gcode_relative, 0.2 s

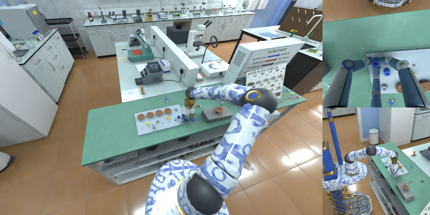R 514 -85 38, 1 0 -100, 42 91 0, 14, tips 0 -16 146, 14 8 145, -12 7 145. Base. Camera 19 143 732, 67 -7 -74, -10 -99 0

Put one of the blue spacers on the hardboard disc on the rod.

G91 G1 X0.7 Y-5.1 Z28.3 A0.0 B0.0 C0.0 S0.5
M100 (thumb) 0.0 -1.2 1.0
M100 (index) 1.1 0.2 1.1
M100 (middle) -1.1 1.0 1.0
